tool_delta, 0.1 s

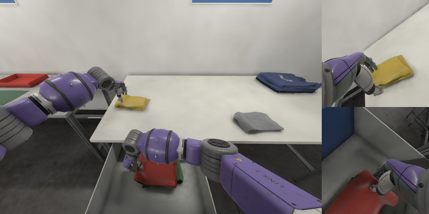R -108 592 217, 46 89 -1, -89 46 0, 6, tips 17 36 124, 24 58 125, 7 57 124, -11 43 56. L -227 367 530, 0 99 14, -1 14 -99, 54, tips 15 -12 124, 24 -81 125, 6 -82 126, -10 -40 66. Base. Head 0 40. Camera 1289, 0 65 76, 100 0 0

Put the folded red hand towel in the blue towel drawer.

R500508507498500500494t501521492i498490496m499492497r500500500 Lt500500500i500500500m500500499r500500499 B500500500
